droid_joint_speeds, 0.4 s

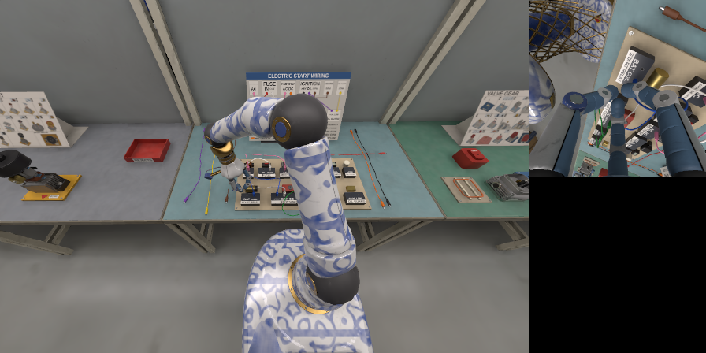R joints -20 36 25 98 -17 68 61, 387 246 153, -20 -22 -95, 97 -18 -16, 8, tips 0 -8 147, 12 7 146, -12 7 146. Torso joints 577. Base. Head 0 55. Camera 10 150 770, 57 0 -82, 0 -100 0

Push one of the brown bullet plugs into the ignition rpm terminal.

[0.01, -0.01, 0.00, 0.01, 0.00, 0.00, 0.00, 0.94, 0.000, 0.000, 0.000, 0.000, 0.000, 0.000, 0.000, 0.000, 0.000, 0.000, 0.134, 0.033, 0.005, 0.00, 0.00]
